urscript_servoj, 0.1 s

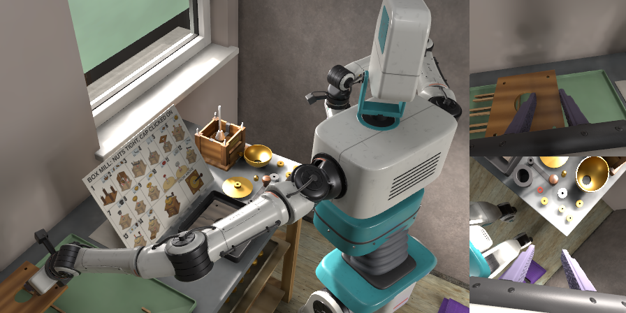R joints 97 41 -92 130 -84 88 34, 321 -130 168, 0 0 -100, 82 -58 0, 62. L joints 115 94 -137 57 -60 31 -27, 420 810 96, 62 26 -74, 40 -92 1, 52. Torso joints 377. Base. Camera -544 858 1215, 62 -44 -65, -58 -82 0
servoj([1.6992, 0.7206, -1.6092, 2.2707, -1.4659, 1.5419, 0.5898]) # right
rq_move(132) # right
servoj([2.0067, 1.6421, -2.3902, 0.9992, -1.0387, 0.5397, -0.4762]) # left
rq_move(152) # left
set_torso([0.377])
set_base([0.000, 0.000, 0.0000])

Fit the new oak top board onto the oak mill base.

servoj([1.6938, 0.7214, -1.6096, 2.2728, -1.4727, 1.5413, 0.5914]) # right
servoj([1.9913, 1.6965, -2.1456, 1.0473, -1.2940, 0.7060, -0.3574]) # left
rq_move(171) # left
set_torso([0.378])
set_base([0.000, 0.000, 0.0003])
